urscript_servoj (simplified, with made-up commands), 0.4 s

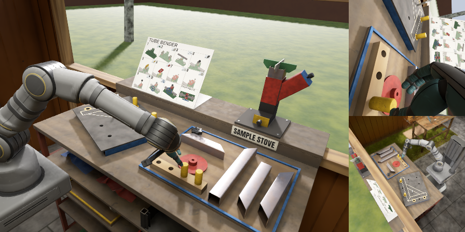R joints 58 35 -11 80 55 72 -148, 382 -400 110, 36 -31 -88, 64 77 0, 36, tips 12 15 104, 18 64 105, 4 64 105. Torso joints 458. Base. Camera -132 -738 604, 72 50 -48, 59 -80 4
servoj([1.0077, 0.6066, -0.1977, 1.3896, 0.9653, 1.2563, -2.5825])
rq_move(140)
set_thumb([0.012, 0.015, 0.104])
set_index([0.018, 0.064, 0.105])
set_middle([0.004, 0.064, 0.105])
set_torso([0.458])
set_base([0.000, 0.000, 0.0000])

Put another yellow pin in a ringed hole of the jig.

servoj([1.0140, 0.6594, -0.1869, 1.3573, 0.9812, 1.2450, -2.5943])
rq_move(139)
set_middle([0.003, 0.064, 0.105])
set_base([0.000, 0.000, -0.0002])
